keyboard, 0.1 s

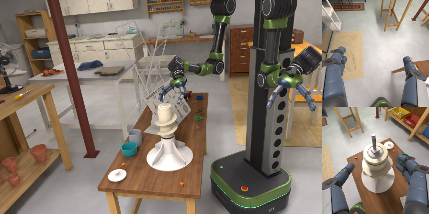R -2 511 1234, -48 63 -61, -79 -1 61, 97, tips 0 -58 145, 12 57 147, -12 56 147. L 457 431 872, -27 63 -73, -93 4 38, 126, tips 0 75 145, 12 -74 147, -12 -74 147. Base. Camera 852, -4 41 91, 100 10 0

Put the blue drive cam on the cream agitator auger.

R> d13 f2 w13 i1 e1 x5 thumb 0 7 0 index 0 -5 0 middle 0 -4 0
